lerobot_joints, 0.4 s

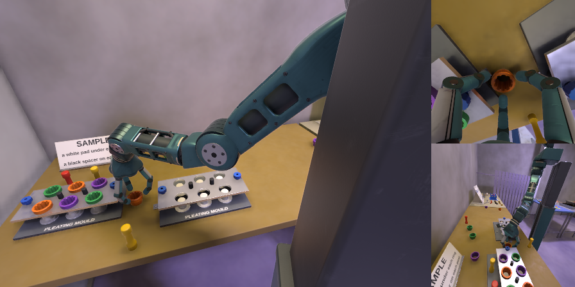R joints -81 35 56 -20 -57 -147, 201 539 42, 0 0 -100, -59 -81 0, 54, tips 0 -36 152, 31 18 152, -31 18 152. Torso joints 721. Base. Camera -251 159 511, 85 18 -49, 19 -98 -3
{"j1.pos": -80.7, "j2.pos": 35.3, "j3.pos": 56.5, "j4.pos": -20.3, "j5.pos": -56.8, "j6.pos": -147.4, "grip.pos": 37, "thumb_x.pos": 0.0, "thumb_y.pos": -35.5, "thumb_z.pos": 152.2, "index_x.pos": 30.5, "index_y.pos": 17.6, "index_z.pos": 152.3, "middle_x.pos": -30.6, "middle_y.pos": 17.7, "middle_z.pos": 152.2, "t1.pos": 721.2, "forward.pos": 0.0, "left.pos": 0.0, "turn_left.pos": 0.0}

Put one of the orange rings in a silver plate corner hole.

{"j1.pos": -80.4, "j2.pos": 35.1, "j3.pos": 54.9, "j4.pos": -19.6, "j5.pos": -54.2, "j6.pos": -148.0, "grip.pos": 28, "thumb_x.pos": 0.0, "thumb_y.pos": -29.1, "thumb_z.pos": 152.2, "index_x.pos": 24.5, "index_y.pos": 14.4, "index_z.pos": 152.3, "middle_x.pos": -24.6, "middle_y.pos": 14.5, "middle_z.pos": 152.2, "t1.pos": 721.3, "forward.pos": 0.1, "left.pos": 0.0, "turn_left.pos": 0.0}
